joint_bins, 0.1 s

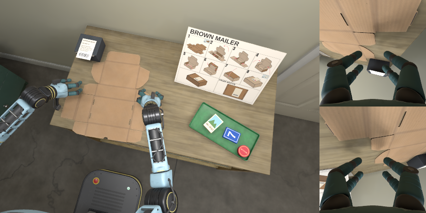R joints 31 25 -31 78 34 -55 -67, 647 -193 902, 61 21 -76, -7 97 22, 46, tips 19 -31 131, 19 31 131, -19 31 131, -19 -31 131. L joints 29 30 -36 86 33 -55 -60, 621 177 903, 60 -22 -77, 8 97 -22, 46, tips 19 32 131, 19 -31 131, -19 -31 131, -19 31 131. Torso joints 784. Base. Camera 342 -309 1840, 27 6 -96, 21 -98 0

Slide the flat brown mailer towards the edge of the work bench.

128 126 127 122 128 133 126 106 128 128 128 128 128 128 128 128 128 128 128 128 128 126 127 122 127 133 126 106 128 128 128 128 128 128 128 128 128 128 128 128 128 128 128 128
